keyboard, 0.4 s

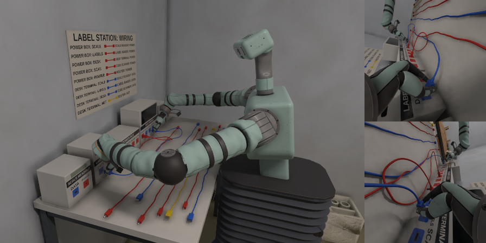R -137 521 1286, -42 90 13, -29 0 -96, 5, tips 13 27 104, 13 52 105, 6 37 53. L -275 523 830, -41 90 13, -29 1 -96, 6, tips 13 -25 104, 13 -51 105, 6 -37 53. Base. Camera 574, 1 34 94, 100 -4 0

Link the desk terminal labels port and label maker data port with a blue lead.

R> w2 x5 L> x6 middle 0 0 2
